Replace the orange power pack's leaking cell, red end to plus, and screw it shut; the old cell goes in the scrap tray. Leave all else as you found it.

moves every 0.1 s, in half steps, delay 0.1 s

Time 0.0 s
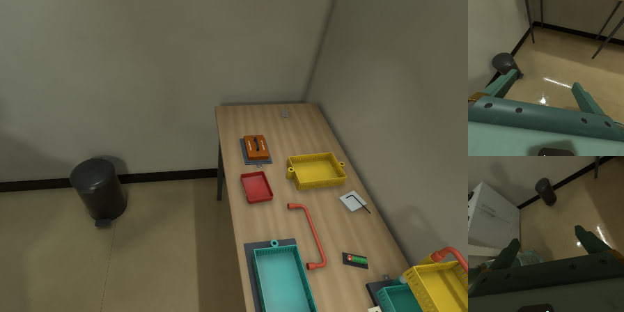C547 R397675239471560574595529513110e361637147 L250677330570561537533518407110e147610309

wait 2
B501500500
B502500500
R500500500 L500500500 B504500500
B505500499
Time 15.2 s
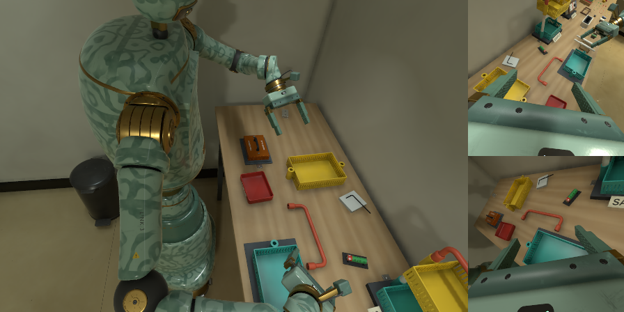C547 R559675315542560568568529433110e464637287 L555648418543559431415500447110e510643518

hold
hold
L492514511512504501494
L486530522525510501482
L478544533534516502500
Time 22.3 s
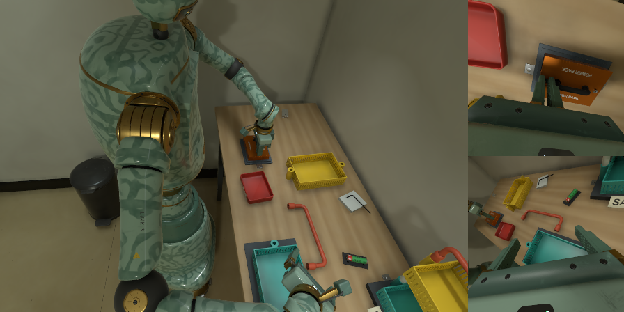C547 R559675315541560568568529433110e464637287 L536710450500600500475500597007e506650515

L500500500501388502500
L500500500500428500500
L500500500500474500500
hold
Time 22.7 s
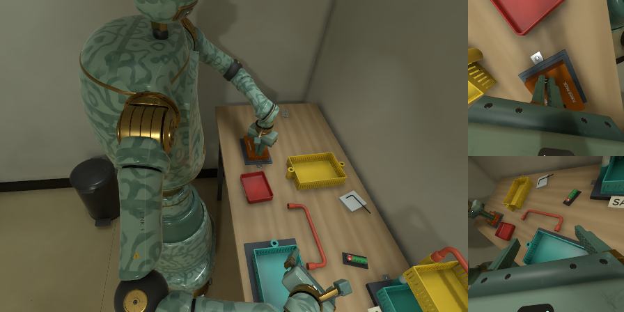C547 R559675315541560568568529433110e464637287 L536710450500600500416500554007e505651514

hold
L500500500500500500510
hold
hold
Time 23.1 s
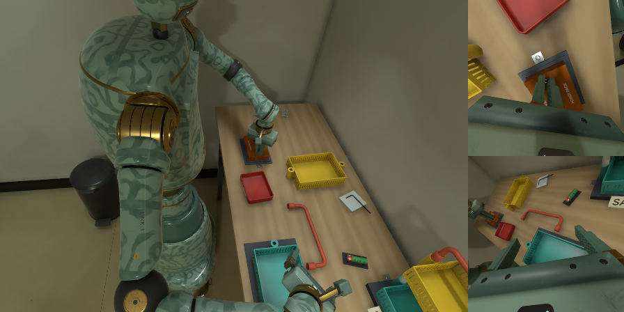C547 R559675315541560568568529433110e464637287 L536710450500600500415500552014e505651514

hold
L497498499500508500500
L498496496499550498500
L500494496499594498500
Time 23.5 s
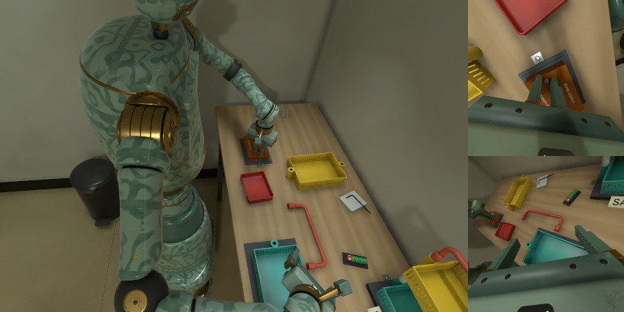C547 R559675315541560568568529433110e464637287 L536710449500600500419500558017e505651514

L501492497499614498500
L506488499501618497500
L512492501500618496500e504496498
L510496502500620496500
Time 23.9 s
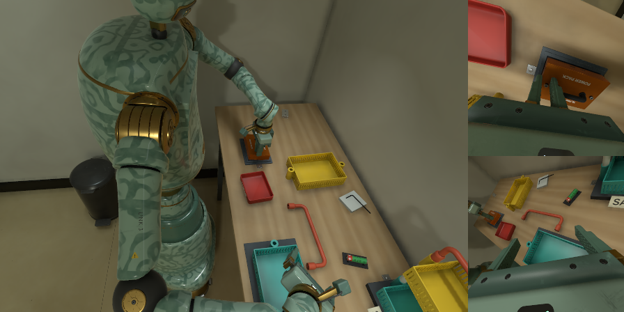C547 R558675315542560568568529433110e464637287 L536708449500600500489500599017e507650514

L500498500499620498500
L498498501499620498500
L500498500501618497500
L500498500501618497500
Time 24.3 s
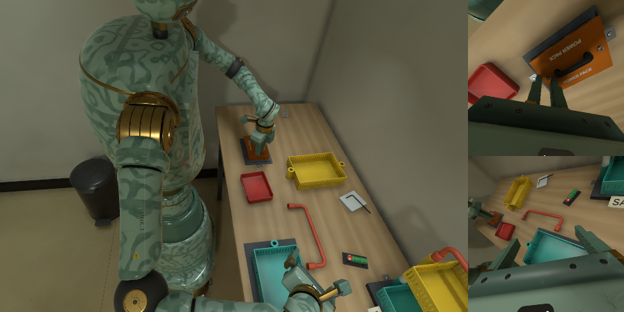C547 R559675315541560568568529433110e464637287 L536708449500600500571500571017e507649514

L500500500499618498500e500500500
L498500501500620500500
L498500501501620497500
L500498500501618497500
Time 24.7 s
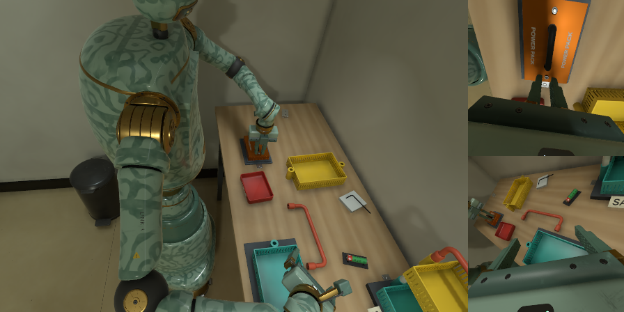C547 R559675315541560568568529433110e464637287 L536708449500600500600500490017e508648515

L500500500501618497500
L500500500499620498500e500502500
L500498500499618498500
L500498500499618498500
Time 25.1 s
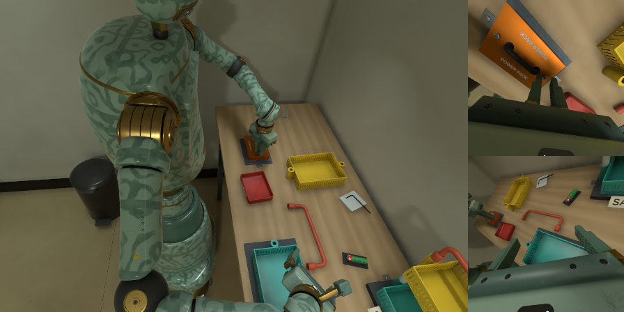C547 R559676315541560568568529433110e464637287 L536708449500600500555500417017e508648515

L500498500501620497500
L498500501501618497500
L498500501499618498500
L501500502500618500500e498500501
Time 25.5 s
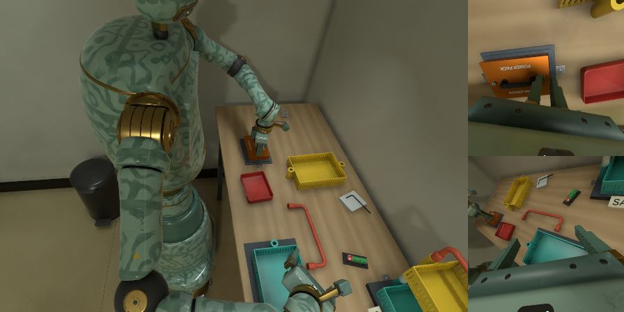C547 R559676315541560568568529433110e464637287 L536708449500600500470500405017e509647515

L501500502501620497500
L498500501499618498500
L497500504499620498500
L498502505499610498500
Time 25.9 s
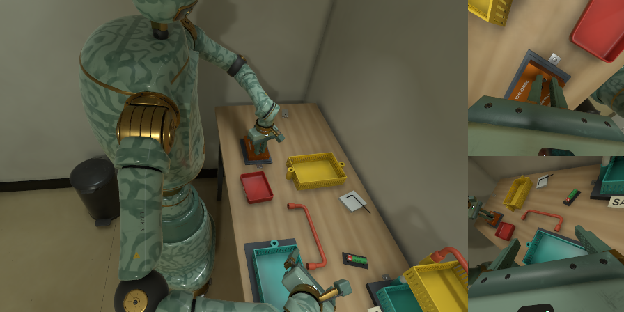C547 R559675315541560568568529433110e464637287 L536708449500600500407500464017e509647515

L500508504500568500500
L501512502500524500500
L500510500
L497504499500500500483
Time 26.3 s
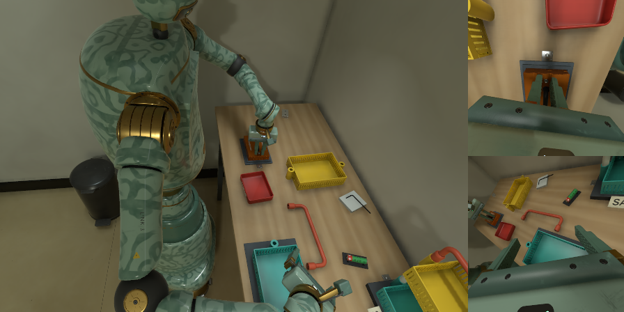C547 R559675315541560568568529433110e464637287 L536710450500600500400500505017e509646516

hold
hold
hold
L500498500500492500500
L500498500500450500500
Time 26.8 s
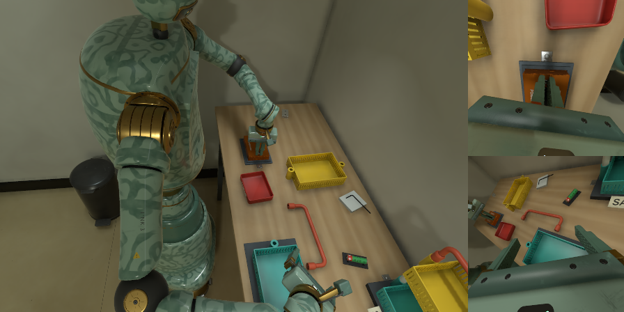C547 R559675315541560568568529433110e464637287 L536710450500600500400500505008e509647515

L500498500500404500500e495508498
L500498500501384502500
L500498500499380503500
L498498501499382503500
